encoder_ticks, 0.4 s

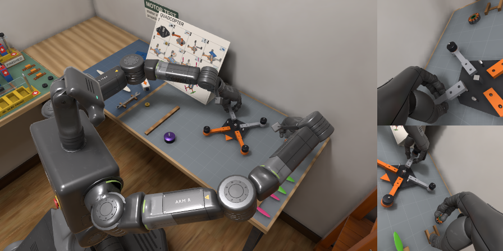R joints 114 35 -95 43 122 -74 -46, 676 -286 141, 0 0 -100, 61 79 0, 32, tips 15 23 124, 24 70 125, 7 70 125, -10 40 66, -21 39 60. L joints 102 14 -90 66 70 -60 32, 683 7 44, 5 4 -100, -91 41 -3, 9, tips 15 -35 124, 24 -59 125, 7 -59 125, -10 -43 56, -22 -41 51. Torso joints 187. Base. Camera 44 -594 935, 37 54 -76, 82 -57 0
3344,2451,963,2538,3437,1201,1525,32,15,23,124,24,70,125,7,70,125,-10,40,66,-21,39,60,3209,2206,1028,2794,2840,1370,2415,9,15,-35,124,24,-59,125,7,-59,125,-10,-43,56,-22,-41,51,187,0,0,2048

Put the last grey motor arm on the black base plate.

3344,2451,963,2538,3437,1201,1525,32,15,23,124,24,70,125,7,70,125,-10,41,65,-21,39,60,3199,2198,1023,2791,2831,1368,2430,0,17,-57,116,22,-49,122,6,-48,120,-10,-44,56,-21,-41,51,187,0,0,2048
